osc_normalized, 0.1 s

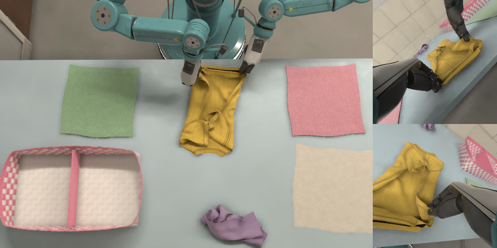R 474 -42 825, -24 18 -95, 85 -43 -30, 0, tips 15 40 125, 22 50 126, 4 48 125. L 431 127 802, 18 -16 -97, -96 19 -21, 0, tips 16 -44 125, 23 -55 127, 5 -39 121. Base. Camera 932 -64 2042, -23 -1 -97, -1 100 0

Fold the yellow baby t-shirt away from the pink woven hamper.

[-0.012, -0.015, 0.006, -0.014, -0.015, -0.028, 1.00, 0.000, 0.000, 0.000, 0.000, 0.000, 0.000, 0.000, 0.000, 0.000, 0.001, 0.000, 0.007, 0.000, 0.000, 0.000, 1.00, 0.000, 0.000, 0.000, 0.000, 0.000, 0.000, 0.000, 0.000, 0.000, 0.000, 0.000, 0.000]
